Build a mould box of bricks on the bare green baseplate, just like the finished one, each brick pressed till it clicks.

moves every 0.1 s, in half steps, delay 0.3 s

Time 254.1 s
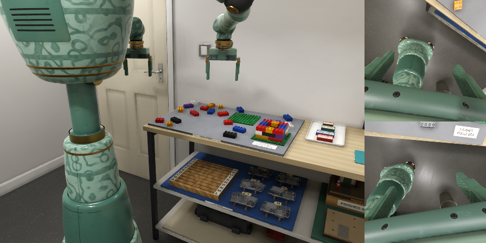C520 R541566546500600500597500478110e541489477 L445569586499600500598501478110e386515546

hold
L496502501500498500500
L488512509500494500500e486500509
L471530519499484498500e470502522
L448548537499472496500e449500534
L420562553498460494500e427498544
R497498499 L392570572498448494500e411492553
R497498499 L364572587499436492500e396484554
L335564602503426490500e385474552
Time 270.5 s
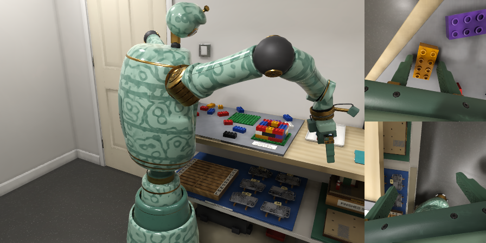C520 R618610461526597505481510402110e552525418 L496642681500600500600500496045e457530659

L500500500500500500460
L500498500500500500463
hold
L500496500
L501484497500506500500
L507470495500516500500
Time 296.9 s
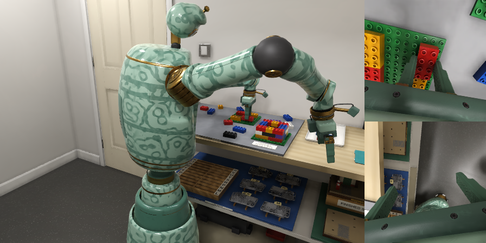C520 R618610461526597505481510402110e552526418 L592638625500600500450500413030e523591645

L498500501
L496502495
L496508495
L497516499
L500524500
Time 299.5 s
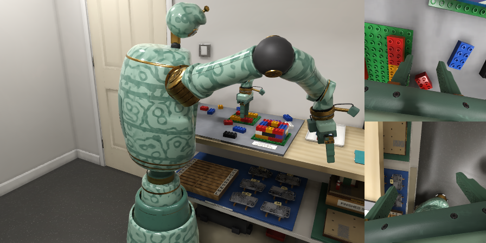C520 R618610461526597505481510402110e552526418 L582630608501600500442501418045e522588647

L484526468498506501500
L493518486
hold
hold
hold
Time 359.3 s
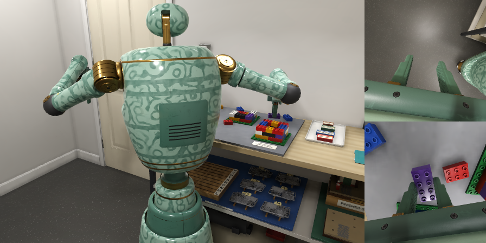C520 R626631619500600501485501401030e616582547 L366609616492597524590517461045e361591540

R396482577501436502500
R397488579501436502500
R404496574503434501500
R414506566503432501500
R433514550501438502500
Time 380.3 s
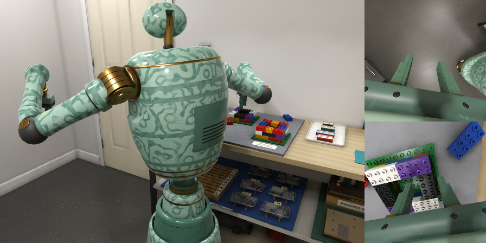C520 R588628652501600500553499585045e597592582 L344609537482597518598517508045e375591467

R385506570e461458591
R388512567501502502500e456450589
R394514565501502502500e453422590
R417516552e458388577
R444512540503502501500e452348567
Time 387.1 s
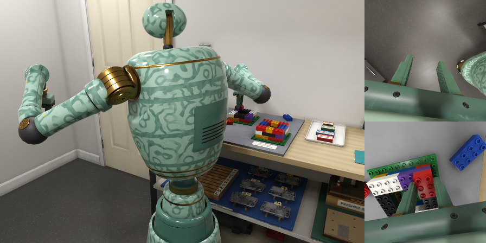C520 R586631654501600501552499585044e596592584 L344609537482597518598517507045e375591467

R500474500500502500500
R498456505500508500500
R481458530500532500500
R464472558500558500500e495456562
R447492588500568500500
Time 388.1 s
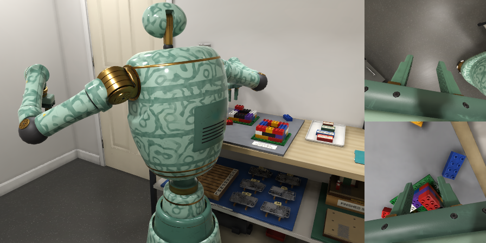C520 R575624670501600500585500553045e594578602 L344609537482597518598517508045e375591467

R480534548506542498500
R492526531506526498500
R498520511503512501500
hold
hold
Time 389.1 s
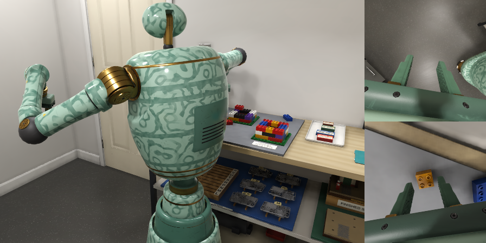C520 R562636693500600500600500500045e573552628 L344609537482597518598517507045e375591467

R501514497
hold
hold
R500498500
hold
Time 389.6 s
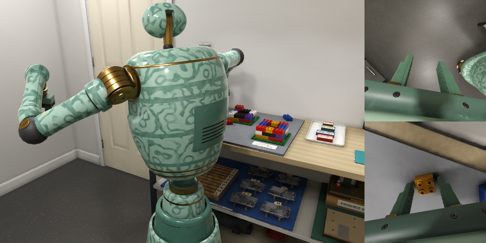C520 R562643692500600500600500499045e570553630 L344609537482597518598517507045e375591467

R500498500500500500460
R500500500500500500460
R500500500500500500463
hold
R505486496500496500500
R509464490500486500500
R515452473499474503500
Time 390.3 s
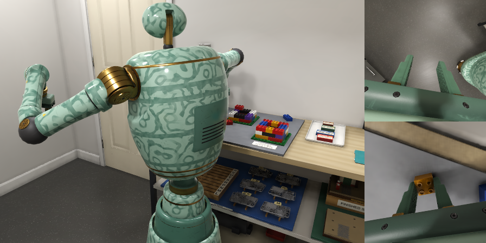C520 R562643692500600500600500499030e570553630 L344609537482597518598517507045e375591467

R524452455499464503500e588596427
R535456444498460501500e571616420
R557452434501458497500e557596419
R565452416499452498500
R580456400499448498500
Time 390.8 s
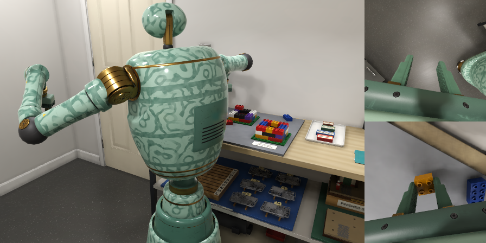C520 R564634688498600500599502517030e583562620 L344609537482597518598517507045e375591467

R584462392497446499500
R582474393497446499500
R577484399497442499500
R565498416497444499500
R542518446497456499500
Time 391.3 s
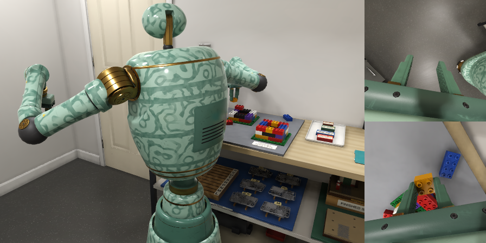C520 R582622666499600501583500556030e596582596 L344609537482597518598517507045e375591467

R522532473497472499500
R508538488e494520483
R503530497
R501516497
hold
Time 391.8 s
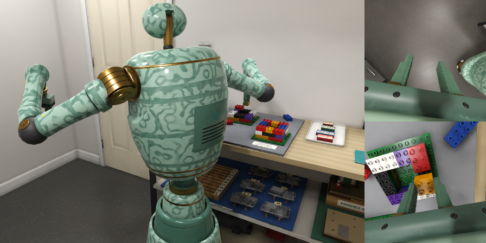C520 R595624648500600500553500585030e599590579 L344609537482597518598517507045e375591467

hold
R500498500
hold
hold
R500498500
hold
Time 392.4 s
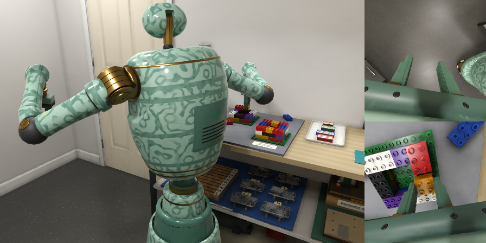C520 R595628648500600500552500585030e598591578 L344609537482597518598517507045e375591467

hold
R502498499
hold
R500500500
R494506502502498499500
R491514503
R496512506
R502504506
R500500500
R496500495
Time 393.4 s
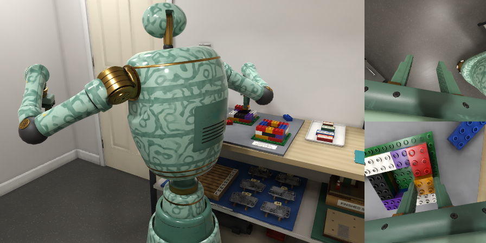C520 R594629648500600500552500586030e597592578 L344609537482597518598517507045e375591467

R498506494
R501514497
R502522499500500500500
R502528499
R502526499
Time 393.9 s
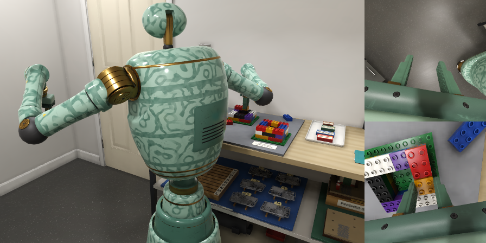C520 R594630648500600501552499586030e597593578 L344609537482597518598517507045e375591467

hold
hold
R502514499
R502502499500500500500
R499500498
R499500498500500500515
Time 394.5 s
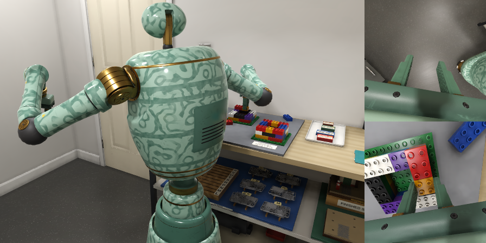C520 R594631648501600501551499586030e596594578 L344609536482597518598517507045e375591468

hold
hold
hold
R500494500
R496474500500498500500e506488504
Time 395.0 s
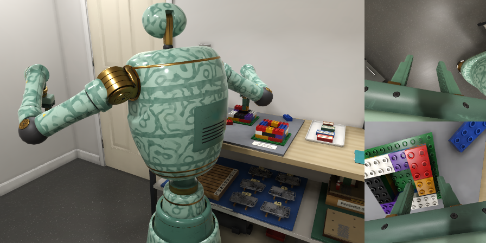C520 R594631648501600501551499586045e597594578 L344609537482597518598517507045e375591467

R482454496500496500500
R438456489500490500500
R393472482500486500500
R368488479498486501500e505478519
R364496478498488501500
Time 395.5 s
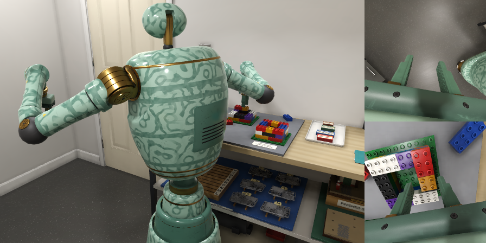C520 R591625648501600501550498587045e598591578 L344609537482597518598517507045e375591467

R364502478499488503500
R363504476499490503500
R363504476499490503500
R364506478498490501500
R364508478501492502500e457458602
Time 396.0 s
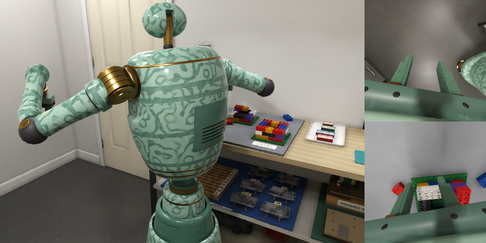C520 R557623643501600501539499592045e600583584 L344609537482597518598517507045e375591468

R362508479501492502500
R365510480501492502500
R367510481501492502500
R368512483501492502500
R366514484499490503500e337382589
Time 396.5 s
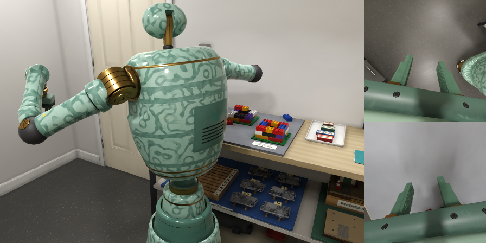C520 R521625637501600501532499595045e591571609 L344609537482597518598517507045e375591467

R363518481500488504500e333424562
R364522478500488504500e331446539
R378522482500488504500e348470521
R396524485500488504500
R428524491501490504500
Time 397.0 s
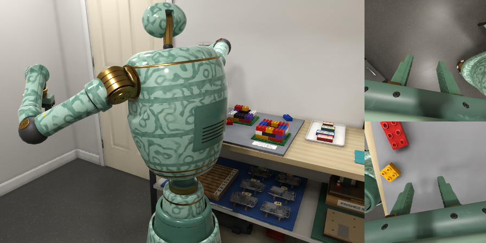C520 R487629632501600500523499597045e553540636 L344609537482597518598517507045e375591468

R456522495501492504500
R478514498
R492504501
hold
hold
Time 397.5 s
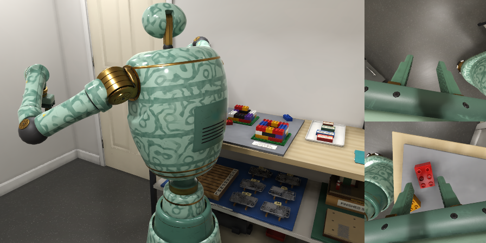C520 R467636629500600500515500599045e525538639 L344609537482597518598517507045e375591468

R501512502
R499526503500502500500
R499530503
R500524500
R502512499
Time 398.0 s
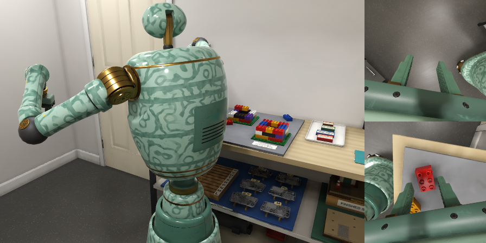C520 R466638629500600500515500599045e524539639 L344609537482597518598517507045e375591468

hold
hold
R500500500500500500460
R500500500500500500460
R500498500500500500469
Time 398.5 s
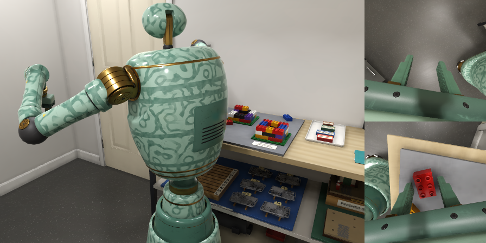C520 R466642629500600500516500599045e522542639 L344609537482597518598517507045e375591468

hold
R502496499
R515480499500504500500
R532462501500508500500
R570456504500512500500e584478496
R606460503499514498500e625488492
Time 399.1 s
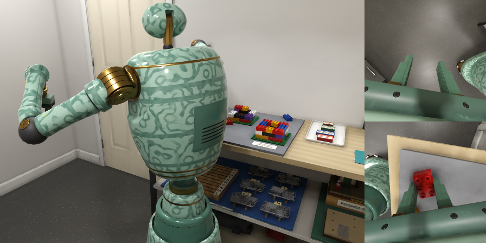C520 R466642629500600500516500599030e522541639 L344609537482597518598517507045e375591468

R625466504499514498500e649506481
R629472503499512498500
R620480502499510498500
R609484500501510497500
R598488500499508498500
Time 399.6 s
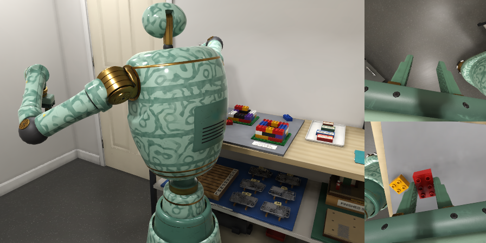C520 R486632630499600500526500597030e547538637 L344609537482597518598517507045e375591468

R592490500499506498500e613662402
R592492500499506498500e580638395
R606490503500508496500
R619490505500508496500
R632492504500510496500
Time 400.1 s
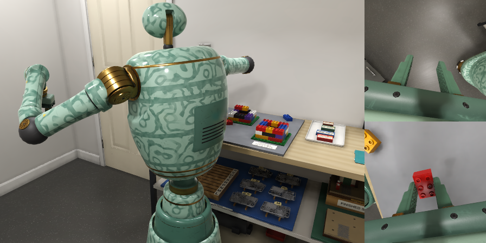C520 R513628631498600500533501594030e585566618 L344609537482597518598517507045e375591468

R636494505499512498500
R632496506499512498500
R626498506499512498500e513524414
R613502505500512496500
R595508503500512496500
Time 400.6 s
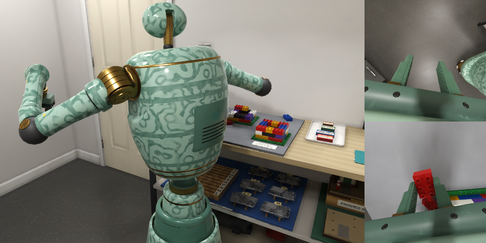C520 R544625632498600500541500591030e599585586 L344609537482597518598517507045e375591468

R571512501499510498500
R548516501499506498500
R526514501501504497500
hold
hold
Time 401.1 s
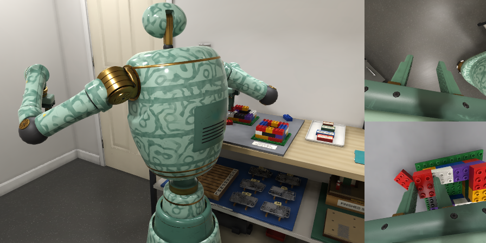C520 R570626632499600500550500586030e600590570 L344609537482597518598517507045e375591468

R500500500
R502506499
R501510497
R503508501
R501502504
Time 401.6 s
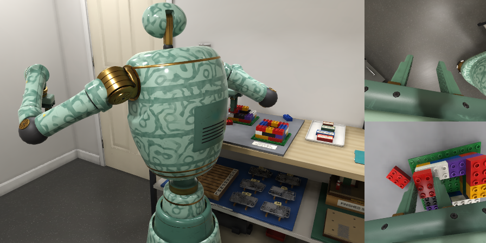C520 R573628633500600500552499586030e599592568 L344609537482597518598517507045e375591468

R499502503
R497500497e496508500
R496508495e492516495
R499516498
R500524500
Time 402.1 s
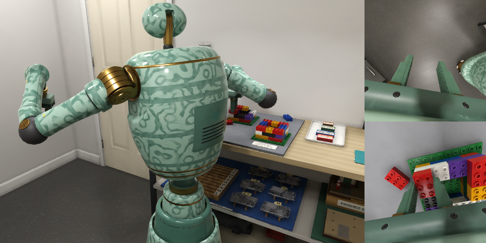C520 R573630633500600500552499586030e599593568 L344609537482597518598517507045e375591468

R500528500499500503500
R500528500
hold
hold
R500514500
